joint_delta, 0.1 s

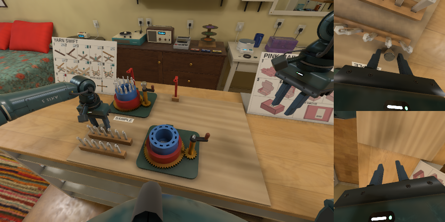R joints 118 76 -104 111 -79 101 -65, 384 -375 243, -1 -1 -100, 98 17 -1, 34. L joints 81 37 -95 74 -94 78 23, 548 238 37, -1 0 -100, 25 97 0, 46. Torso joints 396. Base. Head -6 43. Camera 112 -8 510, 73 -7 -68, -10 -100 0

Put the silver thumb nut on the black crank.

L500500500500500500505460 B500500500 E501500
